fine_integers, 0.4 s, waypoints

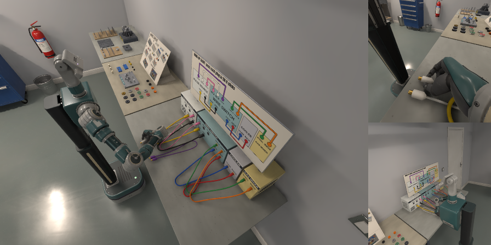R 309 -170 866, -54 -1 -84, -9 100 4, 6, tips 17 31 124, 17 60 125, 7 44 64, -10 41 57, -22 41 52. Base. Camera 209 -992 1979, 32 57 -76, 88 -48 1
30913,-17025,86619,1308,-25655,-203,575,1673,3118,12410,1653,6011,12512,670,4374,6366,-968,4086,5699,-2157,4074,5165,0,0,0

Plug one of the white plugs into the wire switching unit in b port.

31175,-16486,90212,845,-25273,-578,0,1782,4966,11799,1887,4242,11795,667,4471,6263,-1061,4338,5550,-2167,4198,5110,5,-6,-1
